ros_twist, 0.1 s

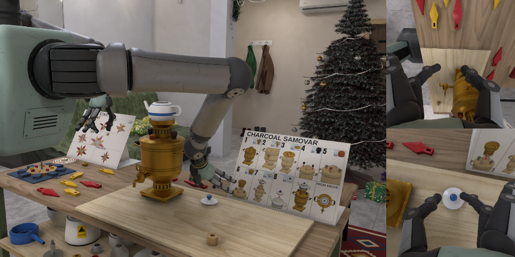R 662 -198 88, 62 15 -77, 26 -97 2, 36, tips 0 -28 145, 23 101 131, 0 26 147, -23 99 133. L 525 223 281, 0 -1 -100, 100 -5 0, 40, tips 0 30 145, 23 -100 131, 0 -28 146, -23 -100 131. Base. Camera -381 -818 536, 82 54 -19, 55 -83 1

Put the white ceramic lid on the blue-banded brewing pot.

right_twist: {linear: {x: 0.009, y: -0.014, z: -0.060}, angular: {x: 0.00, y: 0.00, z: 0.00}}
right_gripper: {position: 0.036}
right_thumb: {thumb_x: 0.000, thumb_y: 0.000, thumb_z: 0.000}
right_index: {index_x: 0.000, index_y: 0.000, index_z: 0.000}
right_middle: {middle_x: 0.000, middle_y: 0.000, middle_z: 0.000}
right_ring: {ring_x: 0.000, ring_y: 0.000, ring_z: 0.000}
left_twist: {linear: {x: 0.000, y: 0.000, z: 0.000}, angular: {x: 0.00, y: 0.00, z: 0.00}}
left_gripper: {position: 0.039}
left_thumb: {thumb_x: 0.000, thumb_y: 0.000, thumb_z: 0.000}
left_index: {index_x: 0.000, index_y: 0.000, index_z: 0.000}
left_middle: {middle_x: 0.000, middle_y: 0.000, middle_z: 0.000}
left_ring: {ring_x: 0.000, ring_y: 0.000, ring_z: 0.000}
cmd_vel: {linear: {x: 0.000, y: 0.000}, angular: {z: 0.00}}
